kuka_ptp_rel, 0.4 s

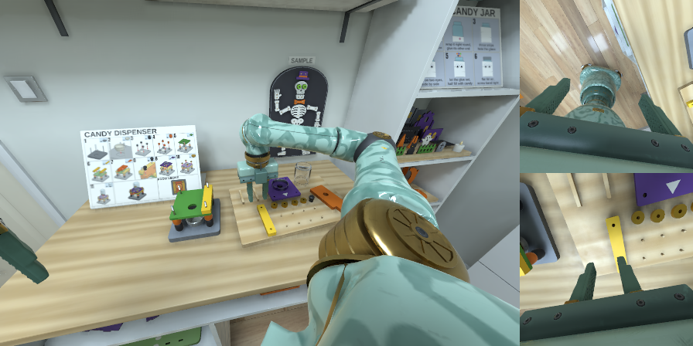R joints 120 93 -101 121 134 -120 113, 367 -443 124, 0 1 -100, -69 -72 0, 35. L joints 141 15 -100 98 161 -105 111, 412 18 285, 0 0 -100, 0 -100 0, 110. Torso joints 259. Base. Head -60 32. Camera 144 -78 476, 43 -73 -53, -86 -51 0

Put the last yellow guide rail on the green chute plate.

R: PTP_REL {A1 -3.38, A2 4.73, A3 -3.53, A4 2.11, A5 -9.10, A6 8.63, A7 -7.83}
L: PTP_REL {A1 0.07, A2 0.01, A3 0.02, A4 0.10, A5 0.02, A6 0.03, A7 0.07}
